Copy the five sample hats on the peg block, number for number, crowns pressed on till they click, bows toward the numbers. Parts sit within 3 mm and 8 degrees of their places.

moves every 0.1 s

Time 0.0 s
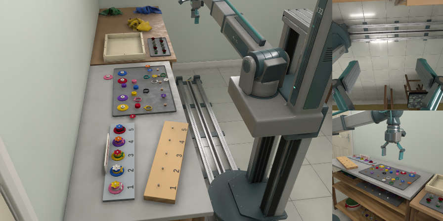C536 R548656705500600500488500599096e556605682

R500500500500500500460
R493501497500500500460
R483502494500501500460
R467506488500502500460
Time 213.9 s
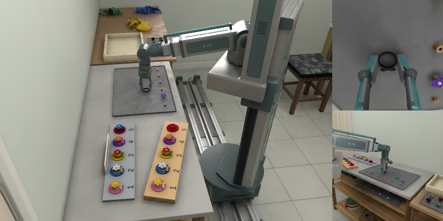C536 R474723617500600500599500490035e498661615

R507460483500490500500
R513462468500482500500
R519468455500476500500
R523478445500472500500
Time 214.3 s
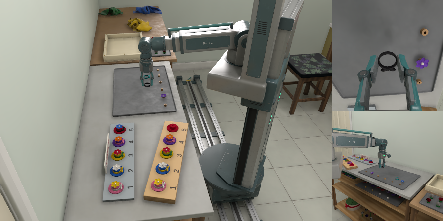C536 R477710608500600500600500508035e502650607

R524486441500471500500
R521494438500471500500
R518498436499471500500
R516500435499471499500
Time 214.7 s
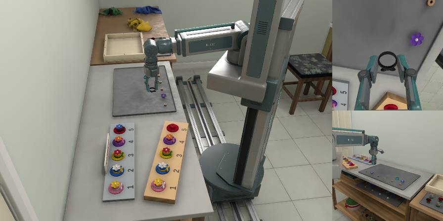C536 R484706587499600501591500541035e509647590

R516500435499471499500
R518500436499471499500
R521500436499471500500
R524500437499471500500
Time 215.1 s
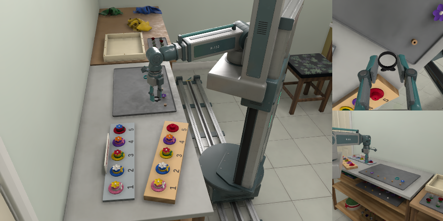C536 R490706565500600501572500570035e514647573

R527500438499471500500
R530500440499471500500
R533500442499471499500
R533500446499473499500
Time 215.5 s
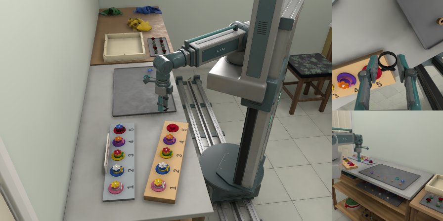C536 R500706544500600500544500590035e522647556

R531500450499477499500
R524500458499483500500
R517500467499488500500
R509500479500493500500
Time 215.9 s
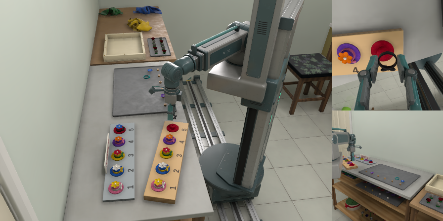C536 R509706528500600500522500598035e528647544

hold
hold
hold
hold
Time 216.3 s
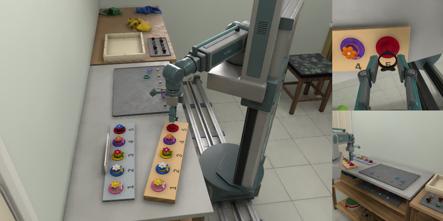C536 R510706526500600500519500598035e529647542

R500510500
R501519500
R500524500
R500521500
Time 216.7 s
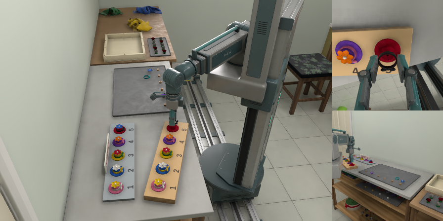C536 R510712526500600500519500598035e529651542

R500516500
R500513501
R500511500
R500511500
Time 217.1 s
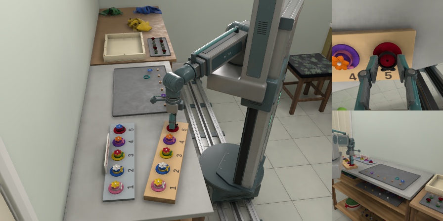C536 R510717526500600500519500598035e529655542

R500510500
R500509500
hold
hold
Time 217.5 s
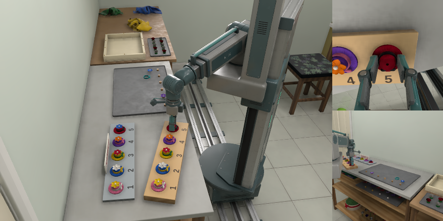C536 R510719526500600500519500598035e529658542

hold
R500501500500500500510
hold
hold
hold
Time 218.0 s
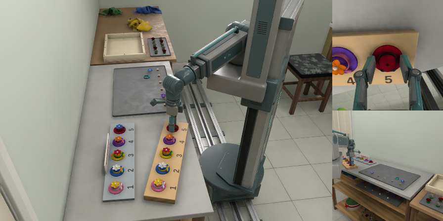C536 R510719526500600500519500598045e529658542

hold
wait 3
R500490500
R499479502
R495472514
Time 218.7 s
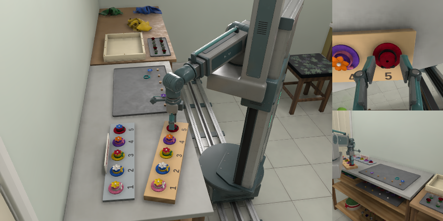C536 R510715526500600500519500598045e529655542

R489472529
R477479544
R468486552
R463493557
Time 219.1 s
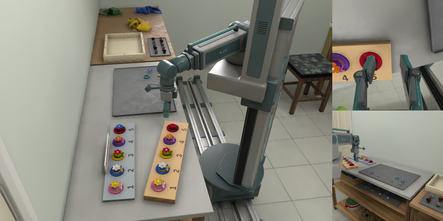C536 R502708541500600500519500598045e524649553

R464497560
R468499562
R471500564
R474500565
